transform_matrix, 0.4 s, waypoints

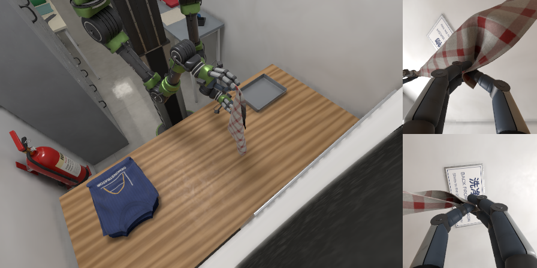R 669 6 580, 96 24 14, -14 -3 99, 0, tips 0 0 142, 12 4 148, -12 2 148. L 621 87 318, 95 -20 25, 32 63 -71, 0, tips 0 2 143, 12 -4 147, -12 -4 146. Base. Camera 1013 -329 1049, -46 25 -85, 58 81 -8
right matrix: -0.239 -0.136 0.962 0.669 0.971 -0.029 0.237 0.006 -0.005 0.990 0.139 0.580; gripper: 0.000; thumb: 0.000 0.000 0.142; index: 0.012 0.004 0.148; middle: -0.012 0.002 0.148
left matrix: 0.017 0.318 0.948 0.621 -0.754 0.626 -0.197 0.087 -0.656 -0.712 0.251 0.318; gripper: 0.000; thumb: 0.000 0.002 0.143; index: 0.012 -0.004 0.147; middle: -0.012 -0.004 0.146
base: 0.000 0.000 0.000

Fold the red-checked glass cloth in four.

right matrix: -0.451 -0.110 0.886 0.671 0.893 -0.046 0.448 -0.033 -0.009 0.993 0.119 0.548; thumb: 0.000 0.024 0.127; index: 0.012 -0.022 0.132; middle: -0.012 -0.022 0.133
left matrix: -0.165 0.246 0.955 0.624 -0.889 0.383 -0.252 0.098 -0.428 -0.890 0.156 0.326; thumb: 0.000 -0.023 0.126; index: 0.012 0.020 0.132; middle: -0.012 0.019 0.133
